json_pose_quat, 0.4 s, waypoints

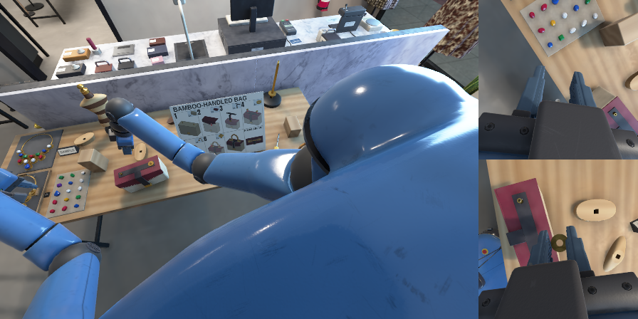R 665 73 1058, 23 34 -91, 93 -34 11, 22. L 654 380 1123, 35 10 -93, 39 -92 5, 36. Base. Head -39 61. Camera 81 -41 1658, 38 -30 -87, -63 -78 0
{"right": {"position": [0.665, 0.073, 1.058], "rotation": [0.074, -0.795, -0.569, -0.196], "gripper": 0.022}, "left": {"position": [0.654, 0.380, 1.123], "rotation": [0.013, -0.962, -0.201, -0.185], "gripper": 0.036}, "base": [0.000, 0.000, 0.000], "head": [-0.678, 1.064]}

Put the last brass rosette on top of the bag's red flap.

{"right": {"position": [0.644, 0.145, 1.036], "rotation": [0.161, -0.767, -0.582, -0.217], "gripper": 0.000}, "left": {"position": [0.654, 0.380, 1.122]}}
